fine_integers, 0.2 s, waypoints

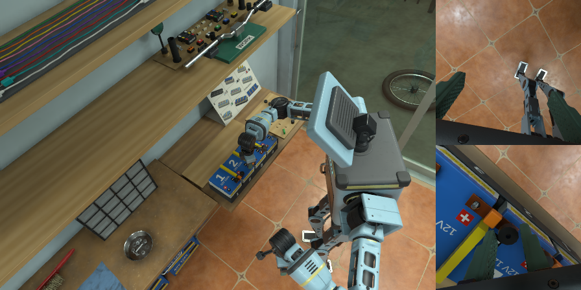R 464 -139 128, 0 0 -100, -35 94 0, 30. L 312 381 229, 0 0 -100, 15 -99 0, 104. Base. Camera 357 728 1474, 17 -59 -79, -98 -10 -14
46448,-13917,12764,-5579,30897,73,2963,31249,38078,22923,31320,2423,12,10392,0,0,0

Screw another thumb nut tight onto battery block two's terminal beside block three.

46528,-13920,12752,-18671,25258,83,2963,31255,38117,22914,31319,2423,18,10392,-1,-16,1
